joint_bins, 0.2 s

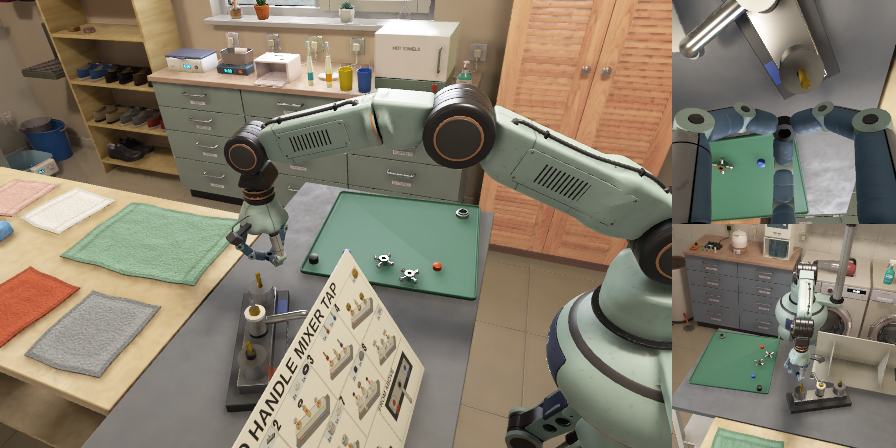R joints -8 54 47 -1 74 43, 664 94 153, 0 0 -100, 82 -58 -1, 13, tips 0 -15 131, 13 7 132, -13 7 132. Torso joints 312. Base. Camera 262 685 738, 32 -75 -59, -93 -36 -5

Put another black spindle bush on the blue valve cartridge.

124 150 85 128 149 121 0 128 128 128 128 128 128 128 129 128 128 128 128 128
